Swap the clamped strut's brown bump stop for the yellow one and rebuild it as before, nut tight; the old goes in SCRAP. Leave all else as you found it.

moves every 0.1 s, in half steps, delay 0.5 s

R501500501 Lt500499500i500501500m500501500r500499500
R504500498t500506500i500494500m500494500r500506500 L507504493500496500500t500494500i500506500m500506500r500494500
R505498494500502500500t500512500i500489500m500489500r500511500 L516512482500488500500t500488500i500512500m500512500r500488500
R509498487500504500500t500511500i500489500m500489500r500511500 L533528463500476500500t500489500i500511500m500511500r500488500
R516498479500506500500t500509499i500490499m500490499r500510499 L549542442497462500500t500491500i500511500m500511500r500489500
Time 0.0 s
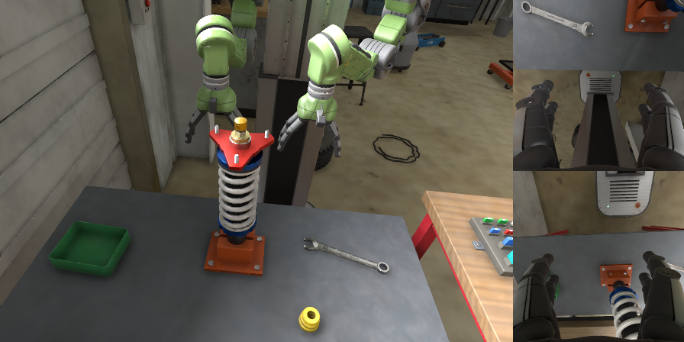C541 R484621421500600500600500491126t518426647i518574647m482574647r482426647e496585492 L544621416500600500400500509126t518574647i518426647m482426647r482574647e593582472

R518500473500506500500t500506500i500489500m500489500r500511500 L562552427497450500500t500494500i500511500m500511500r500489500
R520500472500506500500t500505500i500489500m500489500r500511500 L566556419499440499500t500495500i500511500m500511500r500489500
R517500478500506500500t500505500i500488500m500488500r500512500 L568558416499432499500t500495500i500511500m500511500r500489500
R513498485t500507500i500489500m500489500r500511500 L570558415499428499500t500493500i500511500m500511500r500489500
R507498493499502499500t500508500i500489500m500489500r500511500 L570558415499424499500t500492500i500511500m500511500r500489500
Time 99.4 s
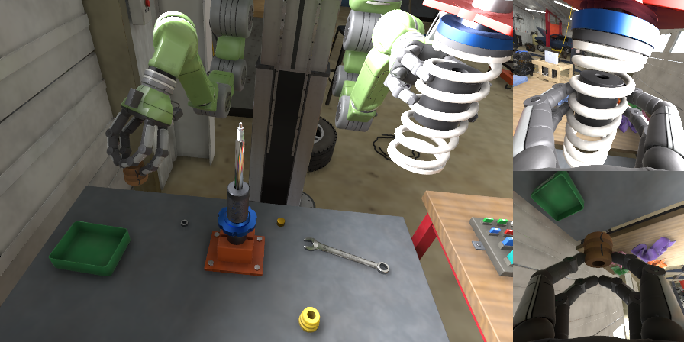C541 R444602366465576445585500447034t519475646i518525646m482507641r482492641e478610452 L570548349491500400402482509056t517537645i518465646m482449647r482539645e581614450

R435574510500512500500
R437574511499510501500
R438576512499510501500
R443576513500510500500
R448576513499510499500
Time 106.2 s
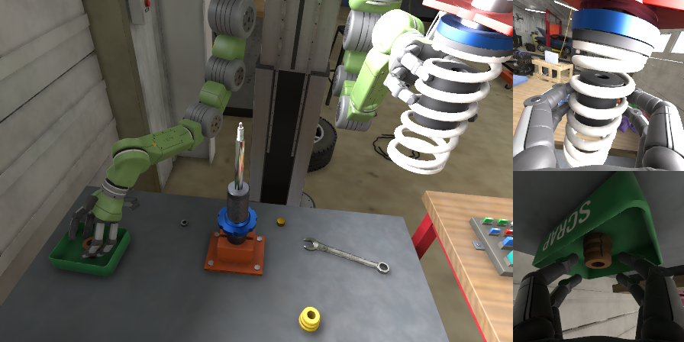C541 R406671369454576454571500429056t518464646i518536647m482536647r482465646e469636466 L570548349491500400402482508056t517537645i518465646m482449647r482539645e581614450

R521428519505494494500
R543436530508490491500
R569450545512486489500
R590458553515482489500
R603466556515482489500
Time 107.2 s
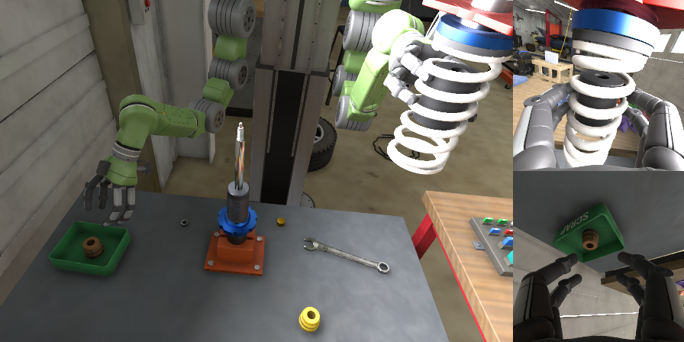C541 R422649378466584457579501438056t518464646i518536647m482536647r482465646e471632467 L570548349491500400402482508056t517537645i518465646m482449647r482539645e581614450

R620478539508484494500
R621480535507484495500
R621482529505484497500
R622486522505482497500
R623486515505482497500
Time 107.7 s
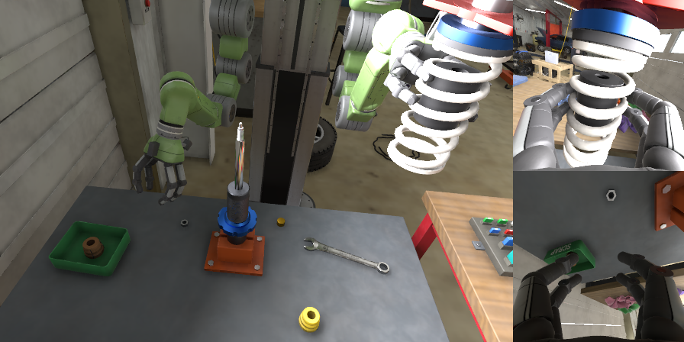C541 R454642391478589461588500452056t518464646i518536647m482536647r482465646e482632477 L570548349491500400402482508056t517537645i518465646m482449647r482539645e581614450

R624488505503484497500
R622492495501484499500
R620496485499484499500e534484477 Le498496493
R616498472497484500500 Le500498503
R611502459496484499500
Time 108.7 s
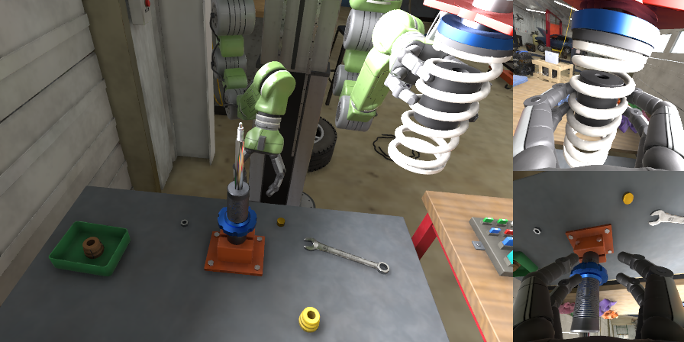C541 R517638390490591460598501478056t518464646i518536647m482536647r482465646e500625474 L570548349491500400402482508056t517537645i518465646m482449647r482539645e581614451

R543532397483490501500
R532538395482492500500
R520544395480496498500
R512548401477498499500
R505542419479498500500
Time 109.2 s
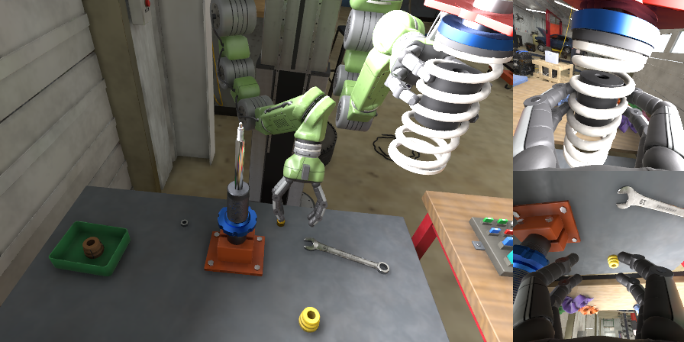C541 R537644368493588453599501488056t518464646i518536647m482536647r482465646e511624459 L570548349491500400402482508056t517537645i518465646m482449647r482539645e581614451

R498534445482500500500
R495518469487500499500
R495508490
R494498500
hold
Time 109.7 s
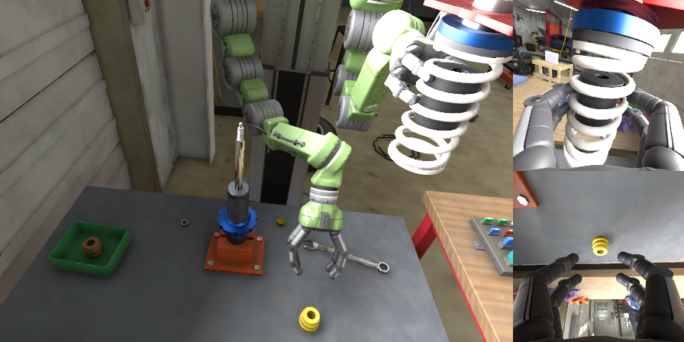C541 R544654343494581442600501491056t518464646i518536647m482536647r482465646e515621450 L570548349491500400402482508056t517537645i518465646m482449647r482539645e581614451

R496496504499500499500
R496502499
R496514489499500499500
R494526479
R494540471497500500500
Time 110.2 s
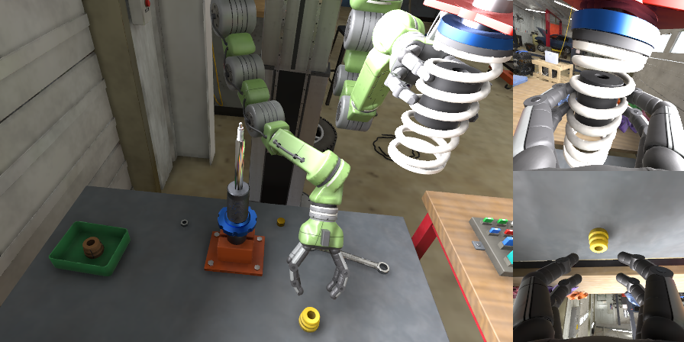C541 R543658337494577437600500491056t518464646i518536647m482536647r482465646e515620447 L570548349491500400402482508056t517537645i518465646m482449647r482539645e581614451

R494540468
R495536472
R496524480499500499500
R495516490
R496506499
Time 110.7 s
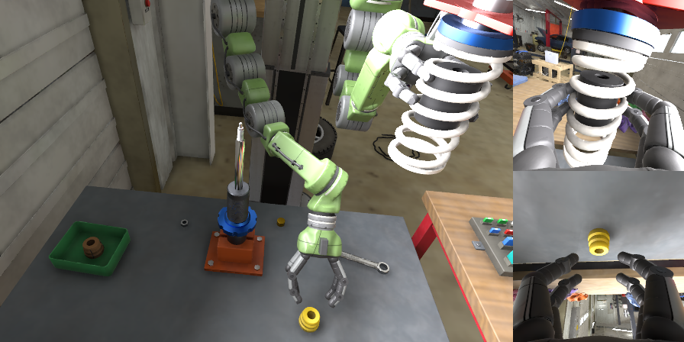C541 R543663333494577436600500491056t518464646i518536647m482536647r482465646e515619445 L570548349491500400402482508056t517537645i518465646m482449647r482539645e581614451

hold
hold
R498496506
hold
R500496506t500505500i500494500m500494500r500505500
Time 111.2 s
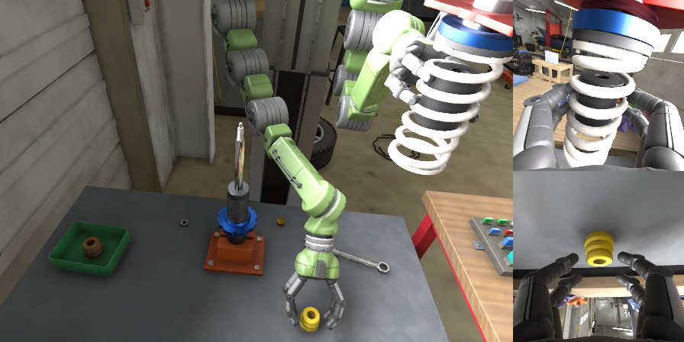C541 R542671326494576436600500491056t518464646i518536647m482536647r482465646e516613439 L570548349491500400402482508056t517537645i518465646m482449647r482539645e581614451

R502494504500498500500t500511500i500489500m500489500r500511500
R502494504t500511500i500488500m500488500r500512500
Rt500508500i500493500m500493500r500507500
Rt500503500i500494499m500494499r500505499
Rt500508498i500487496m500489496r500510497
Rt500513496i500479493m500482494r500517494
hold
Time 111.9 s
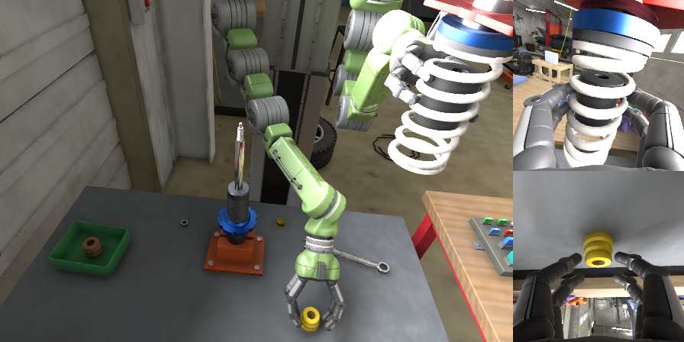C541 R543671326495576436600500492039t518473646i518528647m482527647r482473646e517611438 L570548349491500400402482508056t517537645i518465646m482449647r482539645e581614451

Rt500516495i500478493m500489496r500512496
Rm500494498r500506499
Rm500497499r500503500
hold
hold
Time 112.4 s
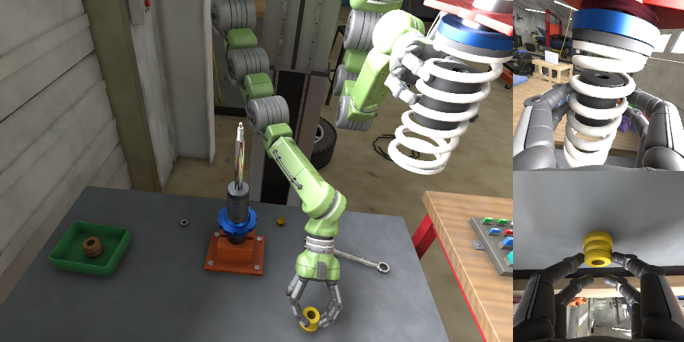C541 R543671326495576436600500492035t518474646i518525646m482512642r482487642e517611438 L570548349491500400402482508056t517537645i518465646m482449647r482539645e581614451

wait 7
R496494507
R496492507
hold
hold
hold
R498482506
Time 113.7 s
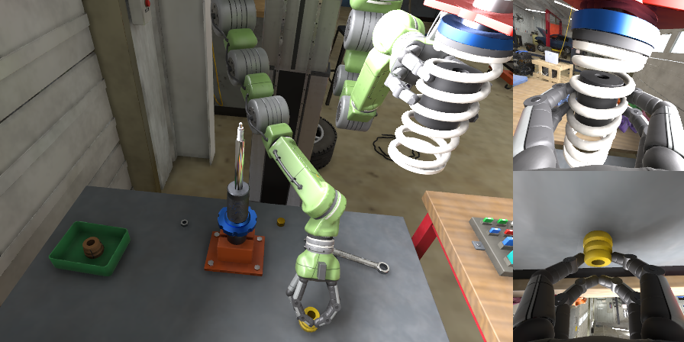C541 R543671326495576436600500492034t518475646i518525646m482507641r482493641e517611438 L570548349491500400402482508056t517537645i518465646m482449647r482539645e581614451

R498464506
R496438507
R493418507
R485404508499498499500
R476398509497496500500
R469394510
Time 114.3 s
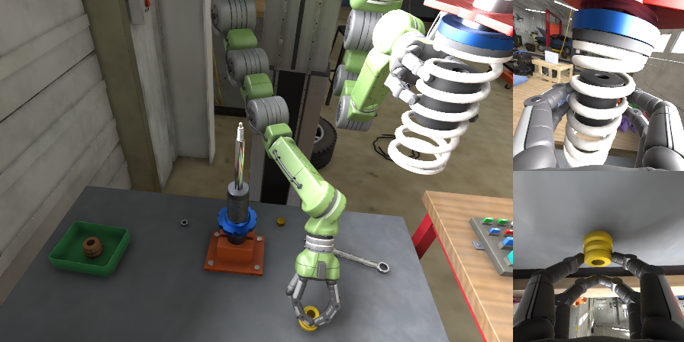C541 R543670326495577436600500492034t518475646i518525646m482507641r482493641e516612438 L570548349491500400402482508056t517537645i518465646m482449647r482539645e581614451

R467394513
R464396516499502501500
R462398519499504501500
R460396521499506499500
R459398522499506499500
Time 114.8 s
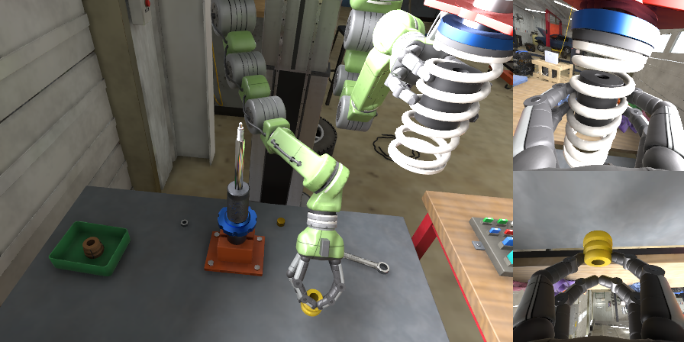C541 R540650327496576435600499494034t518475646i518525646m482507641r482493641e515613440 L570548349491500400402482509056t517537645i518465646m482449647r482539645e581614451

R459398525500506500500
R459400528500508500500
R458398530499510501500
R458402532499510501500
R457402537500510500500
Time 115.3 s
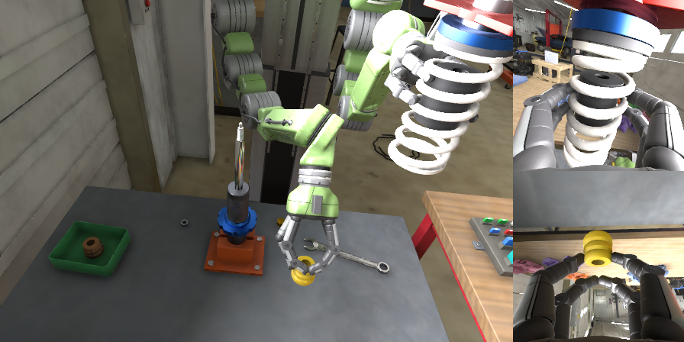C541 R531622331495575434600499491034t518475646i518525646m482507641r482493641e511607439 L570548349491500400402482509056t517537645i518465646m482449647r482539645e581614451

R456406541501510501500
R455408545501512501500
R454410550500514500500
R453414557501514499500
R453418562503514500500
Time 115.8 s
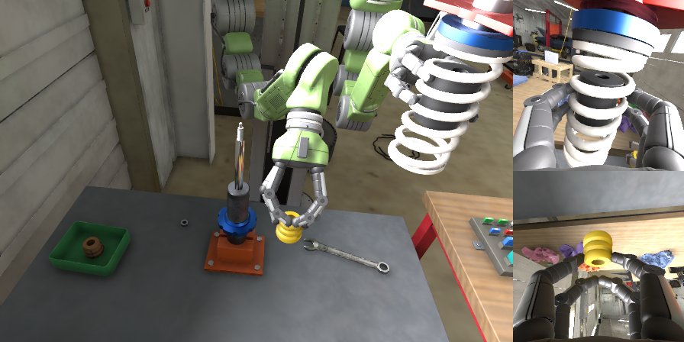C541 R521597337490574434599499485034t518475646i518525646m482507641r482493641e509598437 L570548349491500400402482509056t517537645i518465646m482449647r482539645e581614451

R455426569501514501500
R457436576501516501500
R457452582503518500500
R461468580504518498500t500516495i500479494
R471486566503516500500
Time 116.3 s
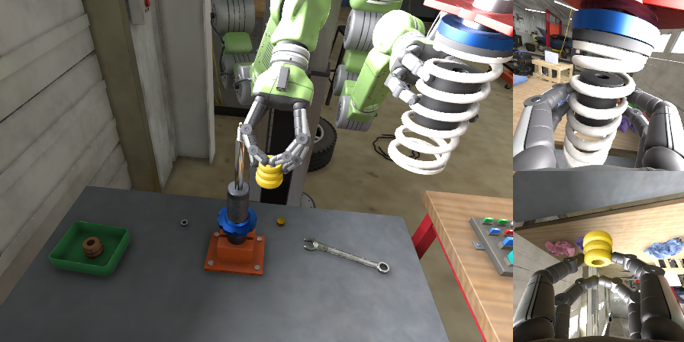C541 R511577347484574435597499476034t518475646i518525646m482507641r482493641e507588438 L570548349491500400402482509056t517537645i518465646m482449647r482539645e581614451

R480496547503512500500
R489500528
R494500513
hold
hold
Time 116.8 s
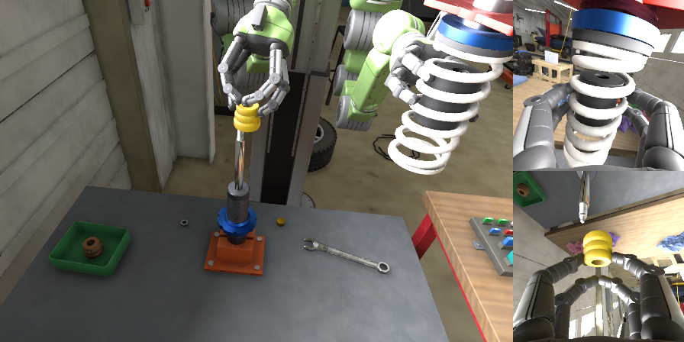C541 R500563365476575439593499463034t518475646i518525646m482507641r482493641e504580446 L570548349491500400402482509056t517537645i518465646m482449647r482539645e581614451

hold
hold
hold
R498498509
hold
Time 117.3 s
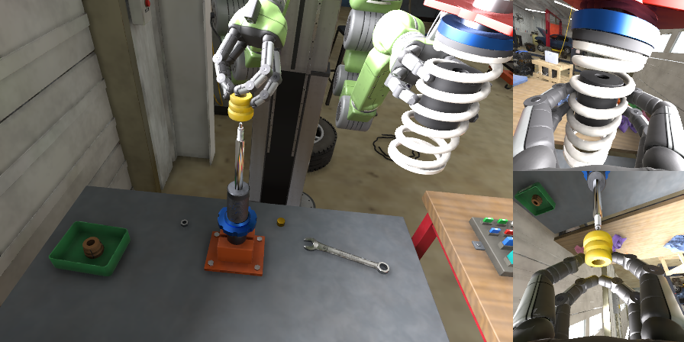C541 R498563371473576441591499458034t518475646i518525647m482507641r482493641e504579451 L570548349491500400402482508056t517537645i518465646m482449647r482539645e581614451

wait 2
R498502506
R499506507
R500514506
R500522506501502501500
R499530507e498518511 Le498496493
R499534507500500500500e494522513
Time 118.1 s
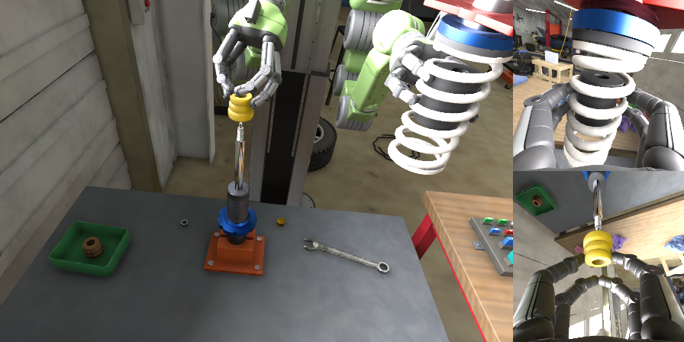C541 R498564371473576441591499458034t518475646i518525647m482507641r482493641e504580451 L570548349491500400402482508056t517537645i518465646m482449647r482539645e581614451

R498536506 Le500498503
R498538506
R498538506
R498540506
R496542507
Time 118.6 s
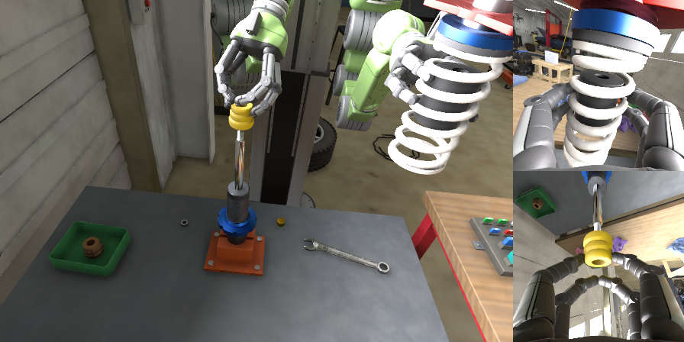C541 R499570371472577442590500457034t518475646i518525647m482507641r482493641e503584453 L570548349491500400402482508056t517537645i518465646m482449647r482539645e581614450

R498550506
R498556506
R499560507
R499564507
R499564507
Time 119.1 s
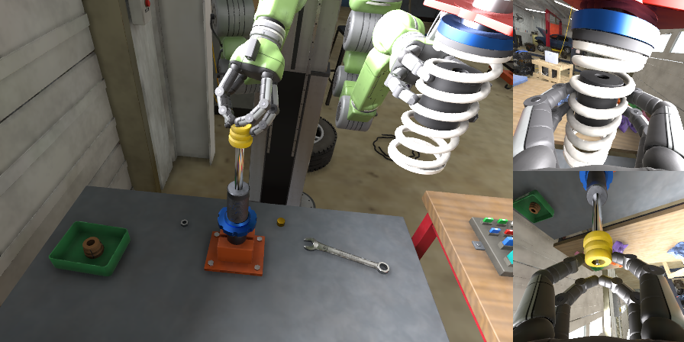C541 R498580371473576441591500458034t518475646i518525647m482507641r482493641e503594455 L570548349491500400402482508056t517537645i518465646m482449647r482539645e581614450

R499560507
R499554507
R499542507
R499528507
R499514507
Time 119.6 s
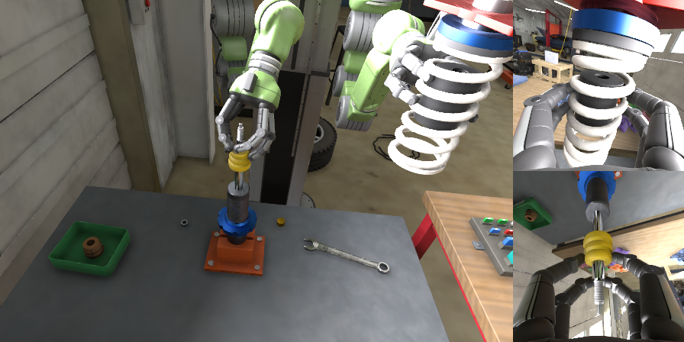C541 R498597371473576442591500458034t518475646i518525647m482507641r482493641e502608458 L570548349491500400402482508056t517537645i518465646m482449647r482539645e581614450

R500506506i499478493
R498500506
hold
hold
R498496506i499478493
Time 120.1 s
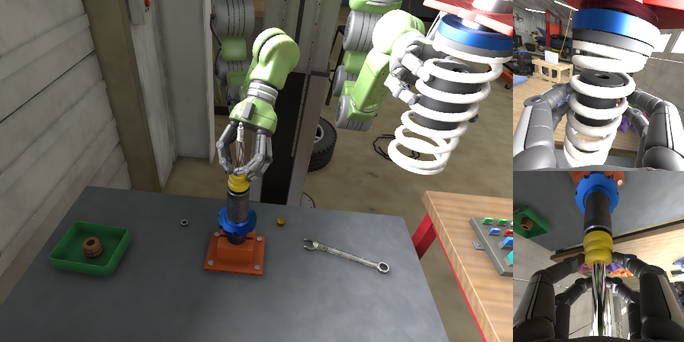C541 R498608371473576441591500458034t518475646i518526647m482507641r482493641e501615461 L570548349491500400402482508056t517537645i518465646m482449647r482539645e581614450

Ri499478493
Ri499478493
Ri499478493
Ri499478493
Ri498478493
Ri498478493
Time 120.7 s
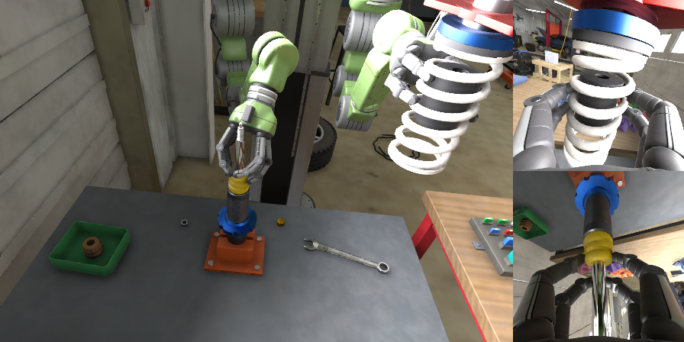C541 R498609371473576441591500458034t518475646i518526647m482507641r482493641e501616461 L570548349491500400402482508056t517537645i518465646m482449647r482539645e581614450

Ri498478493
Rt501515495i498479493
Rt500507498i499490498m500499500r500501500
Rt499500500i500500501m500501500r500499500
Rt500499500i500501500
Rt500498500i500501500m500502500r500498500
Rt500498500i500501499m500502500r500497500
Rt500497499i500503499m500504500r500496500
Rt500492500i500508499m500518503r500482503
Rt501490500i500509499m500523504r500477504
Rt501494500i500506500m500521504r500479504
Ri500502500
Rm500506501r500494501
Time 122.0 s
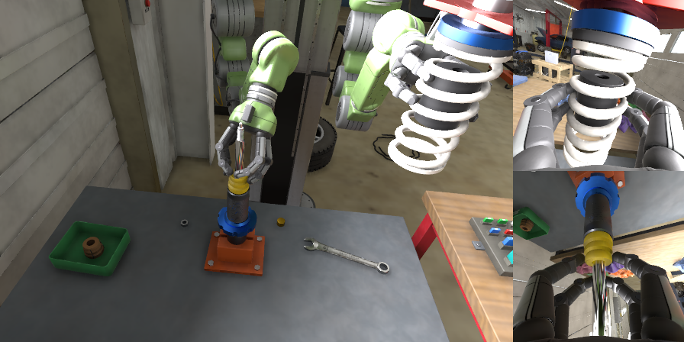C541 R498609371473576442591500458040t518472647i518528647m482509641r482491641e501615461 L570548349491500400402482508056t517537645i518465646m482449647r482539645e581614450

Rm500503501
hold
Rr500499500
Rm500501500
hold
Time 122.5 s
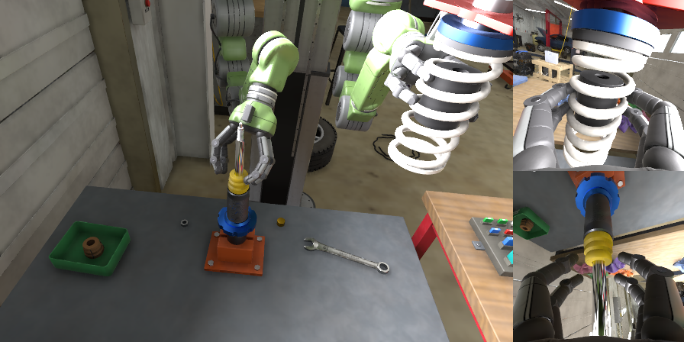C541 R498609371473576442591500458057t519464646i518536646m482534646r482466646e501615461 L570548349491500400402482508056t517537645i518465646m482449647r482539645e581614450

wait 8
R501496511 L493490507
R506494521 L485490511
R514490536 L475490516
R520484553 L464488519
R522482565501500499500 L453488523
R519482573 L441488528
R503496572505498497500 L433490531
R482514569511494496500 L423490533
